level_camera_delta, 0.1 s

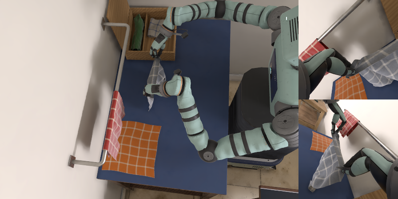R -64 1118 680, -11 97 -21, -77 -22 -60, 0, tips 11 31 105, 14 42 105, 3 43 106. L -99 1116 494, -21 97 15, 98 22 -3, 0, tips 13 -29 106, 15 -41 105, 2 -41 106. Base. Camera 1364, -8 92 38, 100 9 0

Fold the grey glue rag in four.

R487484504498497503500t503516494i502489496m501494497 L491483500499497504500t501480494i501510496m501506497
